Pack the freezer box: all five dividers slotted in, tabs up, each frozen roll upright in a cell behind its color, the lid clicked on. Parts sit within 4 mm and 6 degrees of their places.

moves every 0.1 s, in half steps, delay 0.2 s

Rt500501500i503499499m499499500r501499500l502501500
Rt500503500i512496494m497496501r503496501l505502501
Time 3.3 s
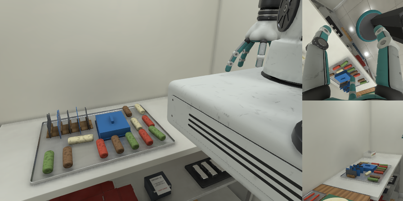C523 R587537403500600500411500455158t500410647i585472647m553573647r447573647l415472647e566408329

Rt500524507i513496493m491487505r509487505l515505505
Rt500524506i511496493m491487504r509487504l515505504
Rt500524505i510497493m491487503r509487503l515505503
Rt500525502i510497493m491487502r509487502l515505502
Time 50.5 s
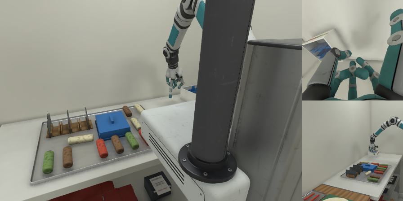C523 R535595529521592532425494565020t500482646i611464630m511515647r490515647l520506593e539478429

R384494440498476499500
R386492440500476500500
R386492439500476500500
R386492439500474500500
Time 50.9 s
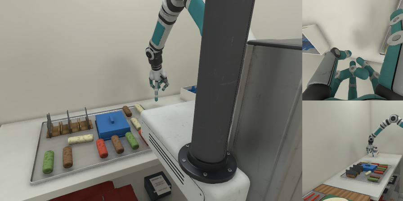C523 R509593516516592535414496550020t500482646i611464630m511515647r490515647l520506593e528471421

R386494440500474500500
R386494440500476500500
R386492440500476500500
R386492439500476500500
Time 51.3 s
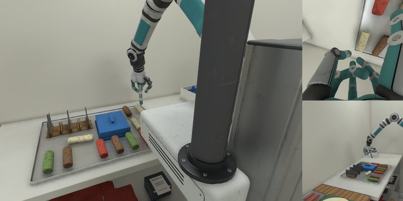C523 R486592505510592538406496535020t500482646i611464630m511515647r490515647l520506593e517468414

R388492439500476500500
R388494439498476499500
R387494441500476500500
R386492440500474500500
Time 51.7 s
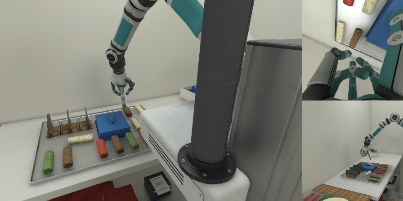C523 R456591490504592539401497515020t500482646i611464630m511515647r490515647l520506593e507468407

R388492439500474500500
R387492441500476500500
R387492441500476500500
R386492439502476501500
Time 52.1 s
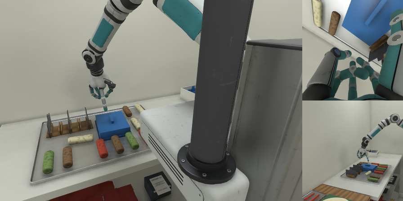C523 R430590477497592539400498496020t500482646i611464630m511515647r490515647l520506593e497472401

R386492439502476501500
R387492441500474500500
R389494442500476500500
R393496443502478501500
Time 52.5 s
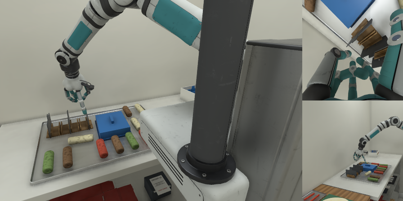C523 R407589465491592539402499480020t500482646i611464630m511515647r490515647l520506593e487479395

R399502445502478501500
R416516456502484501500
R438530466499492502500
R463530478499496502500
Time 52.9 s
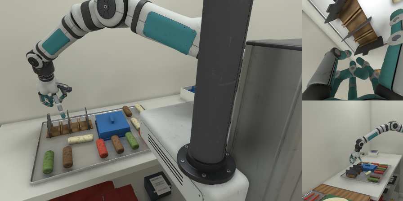C523 R379589452485591538408500461020t500482646i611464630m511515647r490515647l520506593e477491390

R483522489
R495510496
R501500498
hold
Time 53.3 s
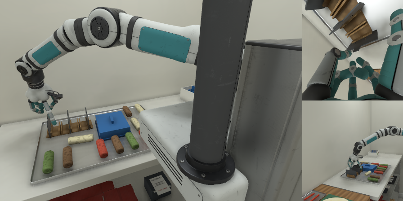C523 R371595448484591537409500459020t500482646i611464630m511515647r490515647l520506593e471504388

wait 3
R505496498
R509496499
hold
hold
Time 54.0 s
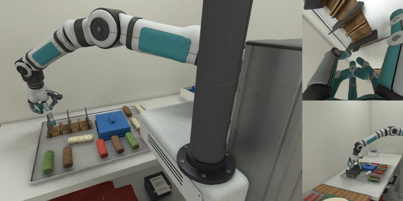C523 R371596448483591537409500459020t500482646i611464630m511515647r490515647l520506593e471504388

hold
R503502499
R503508499
R503516499
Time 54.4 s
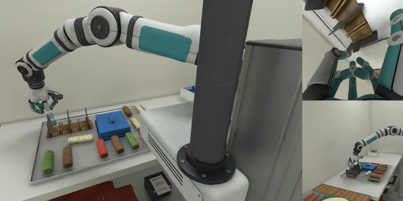C523 R372596448483591537409500459020t500482646i611464630m511515647r490515647l520506593e471503388

R503524499
R503526499
R502524501
R504518501
